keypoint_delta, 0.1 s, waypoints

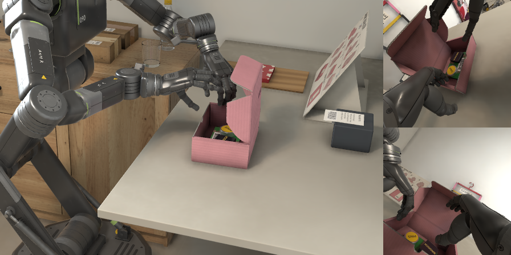R 67 677 1514, 76 64 13, 64 -77 -1, 79, tips 15 0 124, 21 94 125, 4 94 125, -13 94 121, -27 94 107. L 97 751 1666, 3 100 -2, -53 3 85, 63, tips 15 -8 124, 21 -86 125, 4 -86 125, -13 -86 122, -27 -88 109. Base. Camera 1680, 2 46 89, 100 -4 0

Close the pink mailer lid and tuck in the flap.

R508481470492497496476539504t500512500i500488500m500488500r500487500l500488502 L503490507498497497490503515t500495500i500505500m500504500r500505500l500506500 B500500500
